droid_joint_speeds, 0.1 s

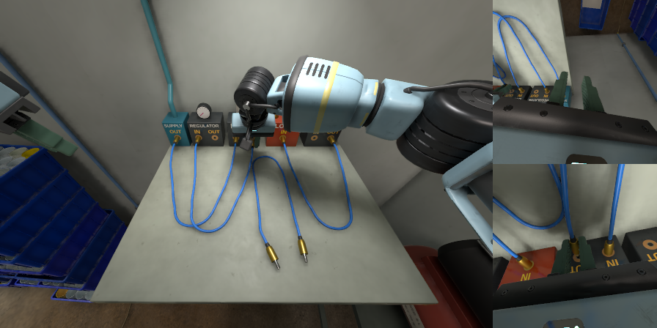R joints 131 10 -97 76 -99 78 -113, 638 -19 45, 35 -1 -94, 0 100 -1, 15. L joints 147 71 -83 120 -76 98 -146, 442 327 195, 28 -10 -96, 30 95 -1, 25. Torso joints 335. Base. Head 0 45. Camera 218 0 378, 70 0 -71, 0 -100 0

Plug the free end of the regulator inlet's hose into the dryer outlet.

[-0.02, -0.08, 0.01, -0.21, 0.02, -0.02, -0.14, 1.00, 0.00, 0.00, 0.00, 0.00, 0.00, 0.00, -0.01, 0.77, 0.000, 0.000, 0.000, 0.00, 0.00, 0.00]
